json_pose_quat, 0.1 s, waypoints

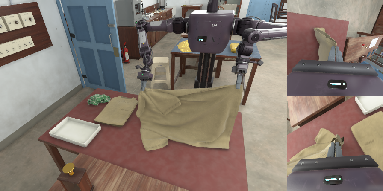R 498 -365 286, 62 2 -78, -24 -95 -21, 3. L 478 230 406, 52 2 -85, 85 3 52, 2. Base. Camera 1441 125 932, -74 -38 -55, -41 91 -7
{"right": {"position": [0.498, -0.365, 0.286], "rotation": [0.063, -0.932, 0.148, -0.325], "gripper": 0.003}, "left": {"position": [0.478, 0.230, 0.406], "rotation": [0.189, 0.668, 0.692, 0.195], "gripper": 0.002}, "base": [0.000, 0.000, 0.000]}

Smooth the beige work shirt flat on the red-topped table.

{"right": {"position": [0.449, -0.367, 0.241], "rotation": [0.053, -0.947, 0.151, -0.278], "gripper": 0.000}, "left": {"position": [0.430, 0.228, 0.361], "rotation": [0.134, 0.682, 0.705, 0.141]}, "base": [0.000, -0.001, 0.000]}
